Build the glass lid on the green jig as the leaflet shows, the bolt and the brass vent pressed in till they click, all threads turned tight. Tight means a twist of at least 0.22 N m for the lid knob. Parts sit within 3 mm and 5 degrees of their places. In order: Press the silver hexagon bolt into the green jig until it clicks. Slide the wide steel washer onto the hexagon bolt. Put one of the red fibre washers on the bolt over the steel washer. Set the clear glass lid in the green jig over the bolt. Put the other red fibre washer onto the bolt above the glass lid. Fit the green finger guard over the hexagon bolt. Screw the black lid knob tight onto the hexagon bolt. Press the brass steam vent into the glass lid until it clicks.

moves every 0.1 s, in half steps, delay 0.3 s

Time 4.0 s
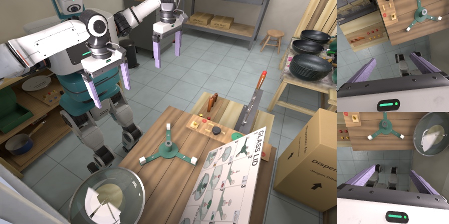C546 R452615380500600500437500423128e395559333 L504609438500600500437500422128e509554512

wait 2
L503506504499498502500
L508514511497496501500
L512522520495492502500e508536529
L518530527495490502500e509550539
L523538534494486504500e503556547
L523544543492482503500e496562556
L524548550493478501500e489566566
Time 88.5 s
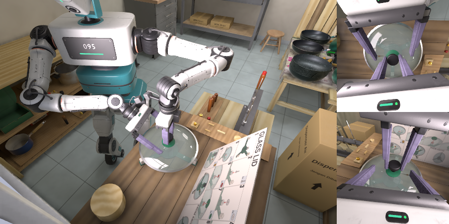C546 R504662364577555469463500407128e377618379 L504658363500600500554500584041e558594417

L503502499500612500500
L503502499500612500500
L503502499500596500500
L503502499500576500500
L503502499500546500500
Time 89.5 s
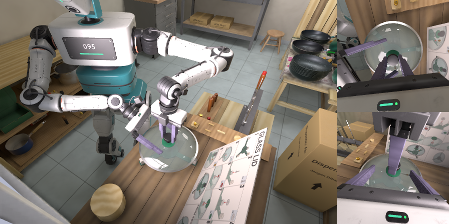C546 R503662364577555469463500407128e377618379 L505659363500600499585500448041e558595417

hold
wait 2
L499500497500498500500
L499500497500478500500e499496497
L501500498500450500500
L500502500502422501500
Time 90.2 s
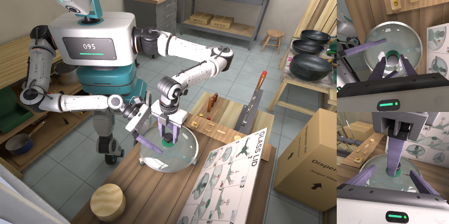C546 R504662364577555469463500407128e377618379 L505659363500600500585500448052e558595417

L500502500502400501500
L500502500500390500500
L500502500500388500500e500496500
L500502500500388500500
L501500498500388500500
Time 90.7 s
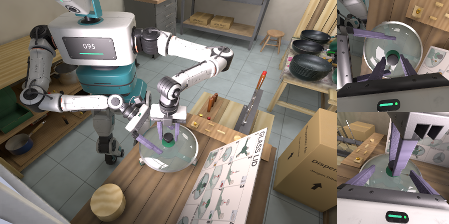C546 R504662364577555469463500407128e377618379 L505659363500600500599500513052e558595417

L501500498500388500500
L501502498503388499500
L498502499502388501500
L499502497500386500500e499496497
L501502498500388500500
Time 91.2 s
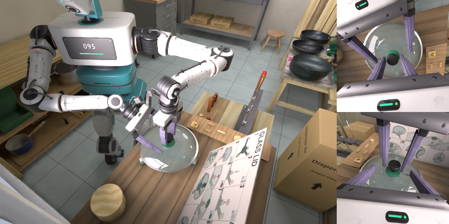C546 R504662364577555469463500407128e377618379 L505659363500600500536500593052e558595416

L501500498500388500500
L501500498500388500500
L501502498500388500500
L501502498502388501500
L501502498502388501500
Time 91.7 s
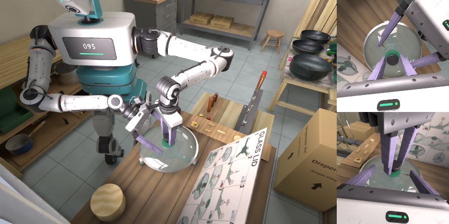C546 R504662364577555469463500407128e377618379 L504658363500600499426500568052e558595416

L501502498500388500500e499494497
L501502498500388500500
L501500498500386500500
L503500499500386500500
L503500499500388500500
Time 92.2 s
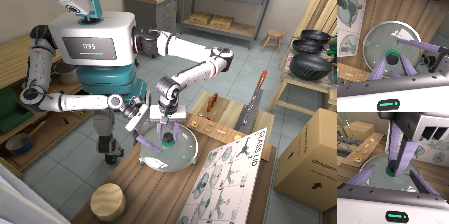C546 R504662364577555469463500407128e377618379 L504659363500600500406500467052e557595416

L503502499502388501500
L501502498500388500500
L501502498500390500488
L500502500500404500500
L502502501500424500500e503492504
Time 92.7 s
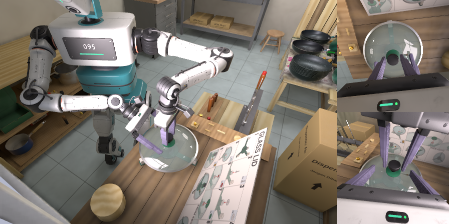C546 R504662364577555469463500407128e377618379 L505659363500600500486500401052e557596416

L501500498500456500500
L501500498
L500502500500520500500
L500502500500550500500
L501502498500578500500
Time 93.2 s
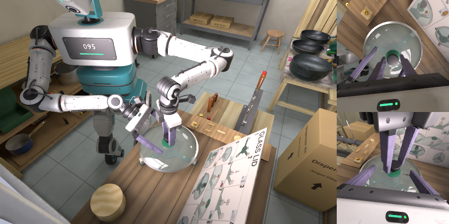C546 R504662364577555469463500407128e377618379 L505658363500600500542500409052e557595416

L501502498502600501500
L501502498502610501497
L501502498499614502500
L501502498499614502496
L498502499500612500509
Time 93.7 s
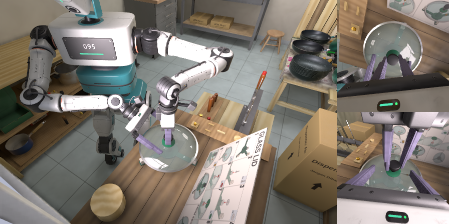C546 R504662364577555469463500407128e377618379 L505659363500600500466500406041e557595416

L498502499500612500500
L498502499500612500500e502494501
L500502500500612500500
L500502500502614501500
L500502500502614501500
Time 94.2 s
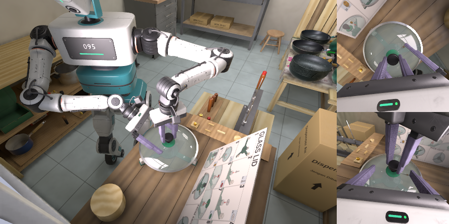C546 R504662364577555469463500407128e377618379 L505659363500600500403500475041e557595416

L499502502500612500500
L499502502500612500500
L499502502502612501500
L501502503502614501500e500494500
L501502503502614501500
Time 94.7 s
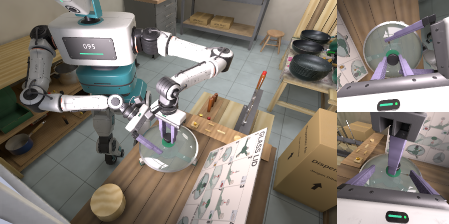C546 R504662364577555469463500407128e377618379 L504659363501600499441501581041e557595416

L502502501502612501500
L502502501502612501500
L502502501502612501500
L502502501500612500500
L502502501500612500500
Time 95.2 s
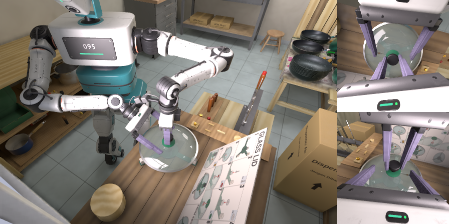C546 R504662364577555469463500407128e377618379 L504659363500600500544500590041e558595416

L502502501500614500500e500494500
L502502501502614501500
L503502499502612501500
L503502499500596500500
L503502499500574500500
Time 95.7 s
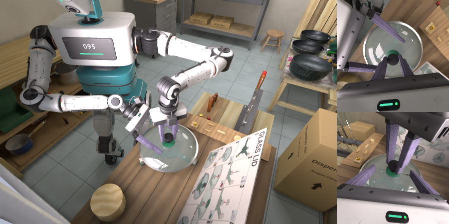C546 R504662364577555469463500407128e377618379 L504659363500600499599500513041e558594417

L503502499500544500500
L503502499500516500500
hold
hold
L503502499500500500511
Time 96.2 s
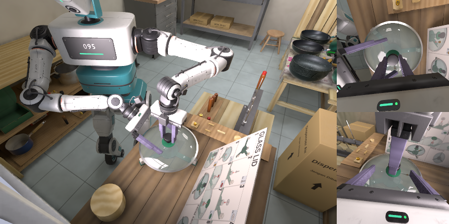C546 R504662364577555469463500407128e377618379 L505659363500600500585500448041e558595417

hold
hold
hold
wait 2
L500500500500490500500
L500500500500464500500
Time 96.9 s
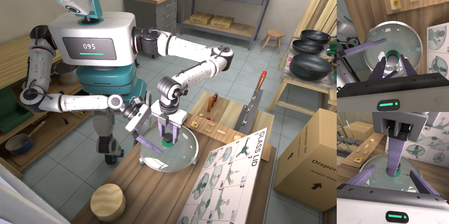C546 R504662364577555469463500407128e377618379 L505659363500600500585500447052e558595417

L501502498502436501500
L501502498502410501500
L500502500500394500500e497496496
L500500500501388498500
L500500500500388500500
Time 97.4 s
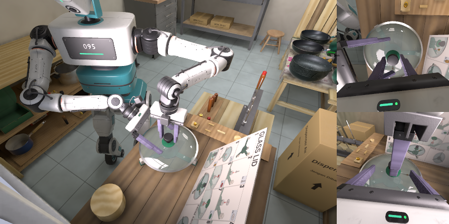C546 R504662364577555469463500407128e377618379 L505659363500600500598500481052e558595417

L498502499500388500500
L501502498500388500500
L501502498500388500500
L501502498500386500500
L499500497500386500500e501494498
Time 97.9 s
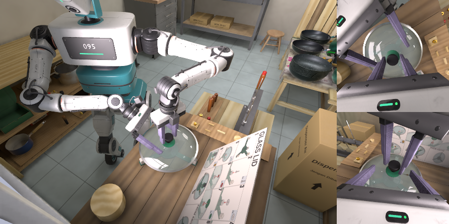C546 R504662364577555469463500407128e377618379 L504659363500600500555500583052e558595417

L499502497502388501500
L501500498502388501500
L501502498500388500500
L501502498500388500500
L501502498500388500500
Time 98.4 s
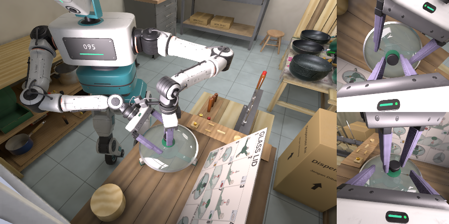C546 R504662364577555469463500407128e377618379 L504659363500600500462500592052e558595416

L501502498502388501500
L501500498502388501500
L501500498500388500500e500498500
L501502498500388500500
L503502499500388500500
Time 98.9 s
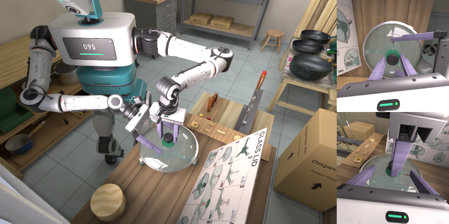C546 R504662364577555469463500407128e377618379 L504659363500600500400500509052e557596416

L503502499500386500500
L501502498500386500500
L501500498500388500500e499494497
L503500499500388500500
L503502499500396500488
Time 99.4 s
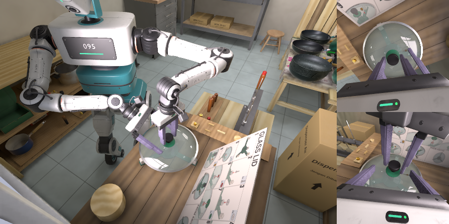C546 R504662364577555469463500407128e377618379 L505659363500600500446500416052e557596416

L502502501500414500500
L500500500499440502500
L500502500499470502500
L501502498500502500500
L501502498502536501497
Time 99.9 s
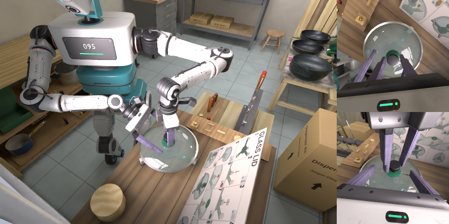C546 R504662364577555469463500407128e377618379 L505659363500600500535500406052e558595417

L501502498500566500500
L501502498500590500500
L501502498500606500496
L499502497500612500509e499496497
L499502497500614500500
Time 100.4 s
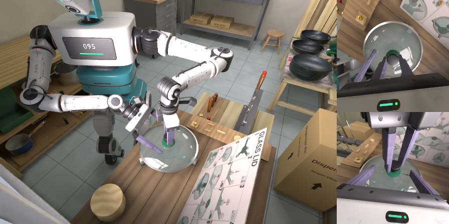C546 R504662364577555469463500407128e377618379 L505659363500600500497500400041e557596416

L498502499500614500500
L498502499500612500500
L500502500502612501500
L500502500502612501500
L499502502500612500500
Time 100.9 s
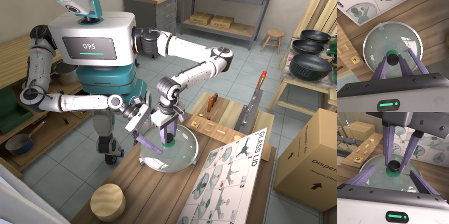C546 R504662364577555469463500407128e377618379 L505659363500600500416500446041e557595416

L499502502500614500500e502492501
L499502502502614501500
L499502502502612501500
L501502503500612500500
L501502503500612500500
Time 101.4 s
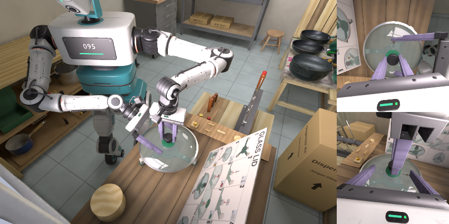C546 R504662364577555469463500407128e377618379 L504659363500600500413500549041e557595416

L501502503502612501500
L502502501502614501500
L502502501500614500500
L502502501500612500500e500494500
L502502501500612500500
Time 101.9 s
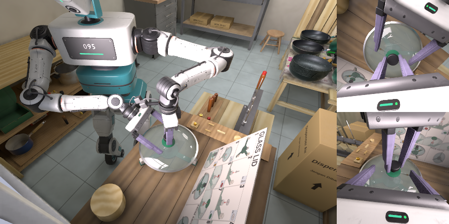C546 R504662364577555469463500407128e377618379 L504659363500600500502500600041e558595416

L502502501500612500500
L502502501500612500500
L503502499502614501500
L503502499502614501500
L503502499500604500500
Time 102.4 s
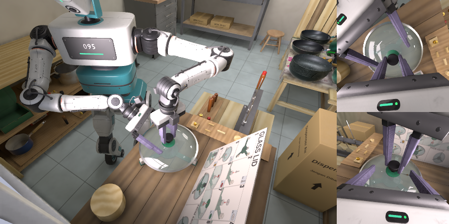C546 R504662364577555469463500407128e377618379 L504659363500600499589500545041e558595417

L503502499500586500500
L503502499500560500500e502490501
L503502499500530500500
hold
hold
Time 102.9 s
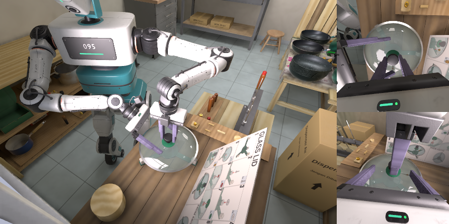C546 R504662364577555469463500407128e377618379 L505659363500600500589500454041e558594417

L503502499500500500511
hold
hold
hold
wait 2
L499500497500498500500
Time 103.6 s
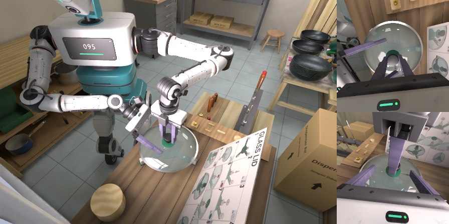C546 R504662364577555469463500407128e377618379 L505659363500600500585500447052e558594417

L499500497500476500500
L500502500500450500500
L500502500500422500500
L500500500500400500500
L500502500500390500500
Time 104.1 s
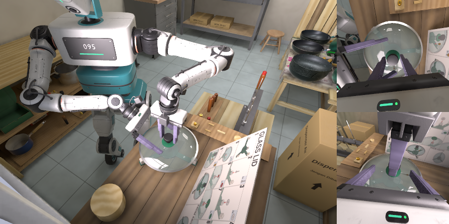C546 R504662364577555469463500407128e377618379 L505659363500600500593500464052e558594417

L500502500500388500500
L501502498502388501500
L501502498502388501500
L501500498500386500500
L500500500500386500500
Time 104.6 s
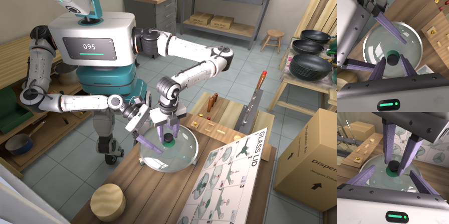C546 R504662364577555469463500407128e377618379 L505659363500600500579500562052e558595417

L500502500500388500500e497496496
L501502498501388498500
L499502497500388500500
L499502497500388500500
L501500498502388501500
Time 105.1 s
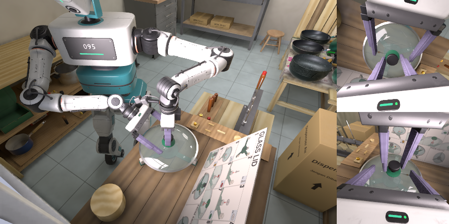C546 R504662364577555469463500407128e377618379 L504659363500600500482500598052e558595416

L502500496500388500500
L501502498500388500500
L501502498500388500500e502494501
L503502499500386500500
L501500498500386500500
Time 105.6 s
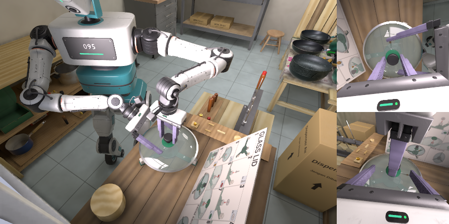C546 R504662364577555469463500407128e377618379 L504659363500600500405500531052e557596416

L501502498502388501500
L503502499500388500500
L503502499500388500500
L501500498500388500500
L501502498500388500500
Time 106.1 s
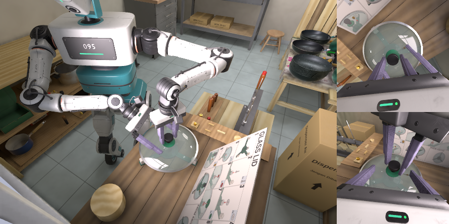C546 R504662364577555469463500407128e377618379 L505659363501600500429500430052e557596416

L503502499500388500485e503494504
L503500499500404500500
L500500500500426500500
L500502500500456500500
hold
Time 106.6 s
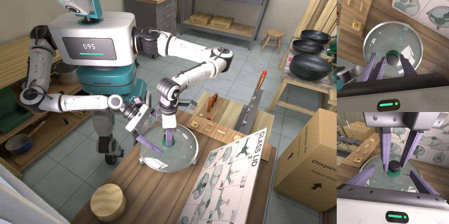C546 R504662364577555469463500407128e377618379 L505659363500600500530500405050e557595416

L501502498499520502500
L501502498499550502494
L501502498500578500500
L499502497500598500500
L499502497500606500500
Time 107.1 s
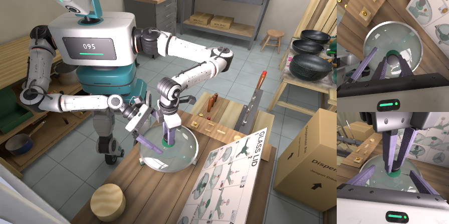C546 R504662364577555469463500407128e377618379 L505659363500600500525500403040e558595417

L499502497500608500500
L498502499499610502500e500492500
L498502499499610502500
L498502499500608500500
L498502499500608500500
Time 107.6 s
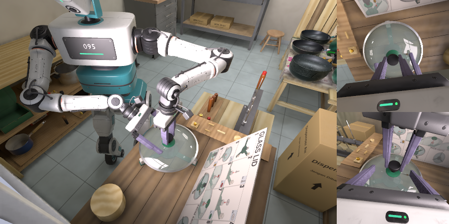C546 R504662364577555469463500407128e377618379 L505659363500600500425500434040e557595416

L499502502501610503500
L499502502501610503500
L499502502502610501500
L499502502502610501500
L499502502502610501500
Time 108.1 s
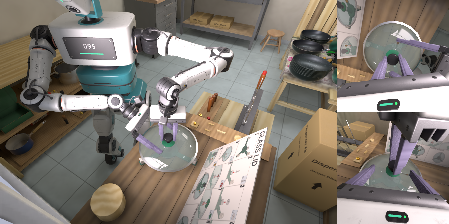C546 R504662364577555469463500407128e377618379 L504659363500600500402501522040e557595416

L501502503502610501500e503494504
L501502503502612501500
L501502503502612501500
L501502503502614501500
L502502501502614501500
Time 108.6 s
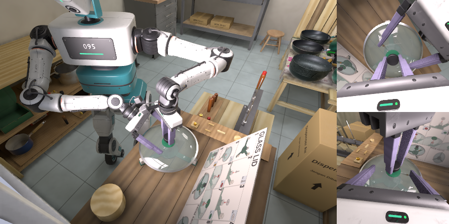C546 R504662364577555469463500407128e377618379 L504659363500600499469501595040e557595416

L501502503502614501500
L501502503500614500504
L501502503500602500500e500494500
L502502501502580501500
L502502501502550501500
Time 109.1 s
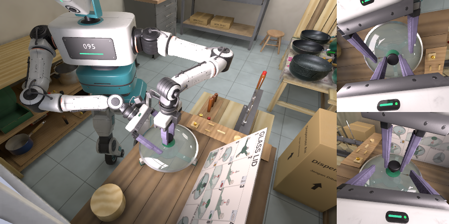C546 R504662364577555469463500407128e377618379 L504659363500600499573500569041e558595417

L502502501500522500500
hold
hold
hold
L502502501500502500512
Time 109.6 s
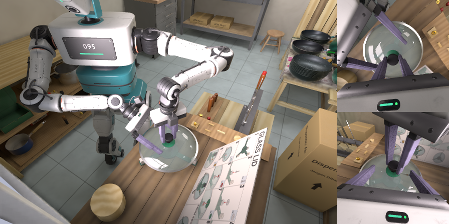C546 R504662364577555469463500407128e377618379 L504659363500600499589500545040e558595417

hold
hold
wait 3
L503484499
L505468503502498501477
L515460514502488501500
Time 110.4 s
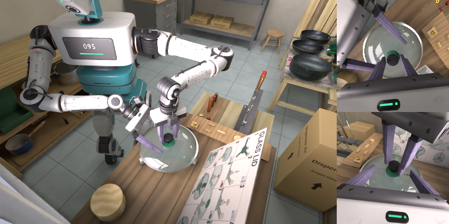C546 R504662364577555469463500407128e377618379 L504659364500600499590500544052e558595417

L530462529501476498500
L541482539501470498500
R496518498 L542506544500466500500
R495504497 L543518547500464500500
R496484498 L545518548502464501500
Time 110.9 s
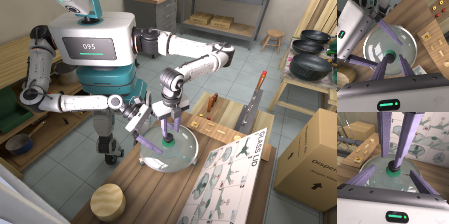C546 R504662364577555469463500407128e377618379 L509650368500600499584500555029e561591425

R499448497 L545518548502464501500
R503424499500502500460 L545516548500464500500
R508438497500514500460 L543516547500464500500
R513462496502526501460 L543518547500464500500
R514482494500528500500 L545518548500464500500e487482570
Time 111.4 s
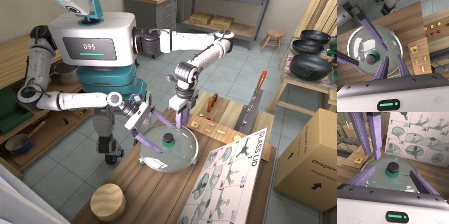C546 R503655363576557469463500407128e377610376 L522655381500600500560500580029e563585447

R510494494498522499460 L543520547503464499500e488486563
R505500496500512500460 L541530543501466498500
R499502497500504500460 L537542537500470500500
R500502500500500500460 L522542523500482500500
R500502500500500500460 L509534509
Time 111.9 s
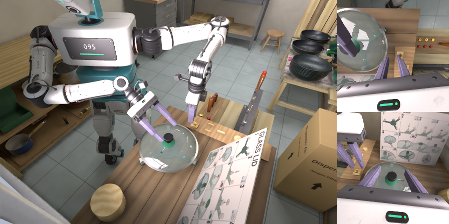C546 R506647362569557455445500416086e386611378 L534660394500600500528500596029e560579465

R500500500500500500465 L503518504500498500500
hold
R500500500 L500500500
hold
hold
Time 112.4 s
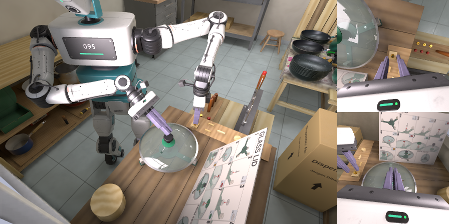C546 R506647362568557454444500417000e386611378 L539668399500600500517500599029e559578468

hold
hold
hold
L497500501
hold
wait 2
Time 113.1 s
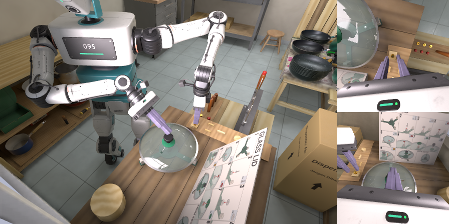C546 R506647362568557455444500417000e386611378 L538668399500600500517500599029e559578468

L497510501
L495520502
L497526501
L500526500
L500520500
L498512499
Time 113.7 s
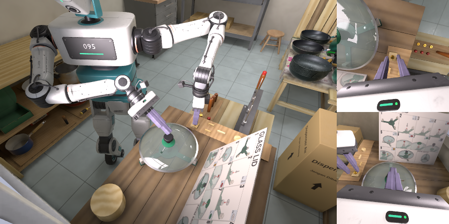C546 R506647362568557455444500417000e386611378 L538672399500600500517500599029e559578466

L500506500
hold
hold
L500500500500500500471
hold
